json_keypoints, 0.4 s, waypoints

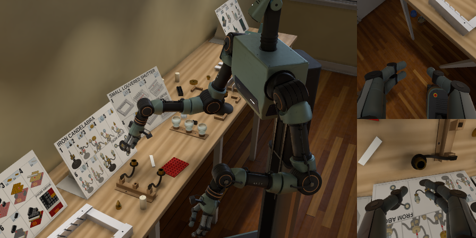R 561 -308 133, 35 -3 -94, 67 70 22, 35, tips 0 -26 145, 12 25 146, -12 26 146. L 448 326 189, 47 10 -88, 3 -99 -10, 42, tips 0 30 146, 12 -29 147, -12 -29 147. Base. Camera 851 1439 1424, -25 -81 -54, -96 29 0
{"right": {"points": [519.8, -303.7, 246.0, 542.8, -327.2, 127.3, 579.8, -288.5, 139.6], "thumb": [0.0, -26.5, 145.5], "index": [11.5, 25.4, 146.4], "middle": [-11.5, 25.7, 146.5]}, "left": {"points": [391.7, 314.0, 294.4, 448.4, 295.6, 185.8, 446.7, 356.8, 192.0], "thumb": [0.0, 30.0, 145.6], "index": [11.5, -28.6, 146.7], "middle": [-11.5, -28.6, 146.7]}, "base": [0.0, 0.0, 0.000]}

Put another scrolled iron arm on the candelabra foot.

{"right": {"points": [549.0, -273.4, 246.4, 531.9, -291.4, 125.0, 575.0, -246.6, 128.2], "thumb": [0.0, -30.4, 145.5], "index": [11.5, 29.4, 146.4], "middle": [-11.5, 28.7, 146.5]}, "left": {"points": [392.0, 314.4, 294.1, 448.7, 295.8, 185.5, 447.0, 357.4, 191.7], "thumb": [0.0, 30.2, 145.9], "index": [11.5, -29.0, 146.8], "middle": [-11.5, -29.0, 146.8]}}
